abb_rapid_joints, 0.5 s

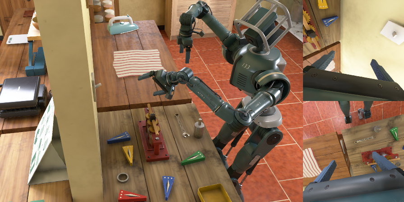R joints 135 31 -104 95 -51 98 -118, 400 -120 400, 0 0 -100, 0 100 0, 110. L joints 87 40 -60 86 79 -60 -61, 643 137 395, 68 -52 -52, 61 0 80, 110. Torso joints 409. Base. Camera 875 1459 1269, -15 -80 -58, -98 18 1
T_ROB_R: MoveAbsJ [135.2,31.3,-103.6,95.5,-51.2,97.7,-117.8], vmax, fine, tool0;
T_ROB_R: g_MoveTo 110.0;
T_ROB_L: MoveAbsJ [87.3,40.3,-59.6,86.3,78.8,-59.9,-61.2], vmax, fine, tool0;
T_ROB_L: g_MoveTo 110.0;
Set_torso [408.5];
Set_base [0.0,0.0,0.0];

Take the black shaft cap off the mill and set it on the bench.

T_ROB_R: MoveAbsJ [135.4,31.3,-103.8,95.4,-51.0,97.6,-117.9], vmax, fine, tool0;
T_ROB_L: MoveAbsJ [95.2,23.7,-74.1,64.2,87.3,-80.3,-58.0], vmax, fine, tool0;
Set_base [-0.2,0.1,0.0];
